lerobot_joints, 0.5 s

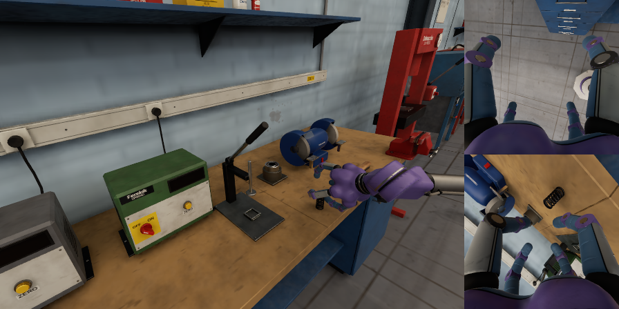R joints -10 58 126 34 -98 5, 555 -551 134, 61 -57 -56, 62 78 -11, 69, tips 0 -45 179, 44 0 179, 0 44 179, -44 0 179. L joints 17 126 130 -95 80 -48, 466 414 379, 39 14 -91, 46 -89 6, 195, tips 0 110 179, 110 0 179, 0 -110 179, -110 0 179. Camera 507 169 589, 46 -79 -41, -88 -47 -8
{"right_j1.pos": -10.1, "right_j2.pos": 57.6, "right_j3.pos": 125.8, "right_j4.pos": 34.0, "right_j5.pos": -98.1, "right_j6.pos": 4.5, "right_grip.pos": 36, "right_thumb_x.pos": 0.0, "right_thumb_y.pos": -44.6, "right_thumb_z.pos": 178.7, "right_index_x.pos": 44.5, "right_index_y.pos": 0.0, "right_index_z.pos": 179.0, "right_middle_x.pos": 0.0, "right_middle_y.pos": 44.4, "right_middle_z.pos": 179.0, "right_ring_x.pos": -44.4, "right_ring_y.pos": 0.0, "right_ring_z.pos": 179.0, "left_j1.pos": 16.6, "left_j2.pos": 126.1, "left_j3.pos": 129.6, "left_j4.pos": -94.8, "left_j5.pos": 79.7, "left_j6.pos": -47.5, "left_grip.pos": 100, "left_thumb_x.pos": 0.0, "left_thumb_y.pos": 109.8, "left_thumb_z.pos": 178.8, "left_index_x.pos": 109.9, "left_index_y.pos": 0.0, "left_index_z.pos": 178.8, "left_middle_x.pos": 0.0, "left_middle_y.pos": -109.9, "left_middle_z.pos": 178.8, "left_ring_x.pos": -109.9, "left_ring_y.pos": 0.0, "left_ring_z.pos": 178.8}

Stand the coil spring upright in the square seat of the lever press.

{"right_j1.pos": -0.9, "right_j2.pos": 57.4, "right_j3.pos": 119.3, "right_j4.pos": 59.5, "right_j5.pos": -113.2, "right_j6.pos": -16.1, "right_grip.pos": 36, "right_thumb_x.pos": 0.0, "right_thumb_y.pos": -44.6, "right_thumb_z.pos": 178.7, "right_index_x.pos": 44.8, "right_index_y.pos": 0.0, "right_index_z.pos": 179.1, "right_middle_x.pos": 0.0, "right_middle_y.pos": 44.8, "right_middle_z.pos": 179.1, "right_ring_x.pos": -44.8, "right_ring_y.pos": 0.0, "right_ring_z.pos": 179.1, "left_j1.pos": 16.6, "left_j2.pos": 126.1, "left_j3.pos": 129.6, "left_j4.pos": -94.9, "left_j5.pos": 79.7, "left_j6.pos": -47.5, "left_grip.pos": 100, "left_thumb_x.pos": 0.0, "left_thumb_y.pos": 109.8, "left_thumb_z.pos": 178.8, "left_index_x.pos": 109.9, "left_index_y.pos": 0.0, "left_index_z.pos": 178.8, "left_middle_x.pos": 0.0, "left_middle_y.pos": -109.9, "left_middle_z.pos": 178.8, "left_ring_x.pos": -109.9, "left_ring_y.pos": 0.0, "left_ring_z.pos": 178.8}
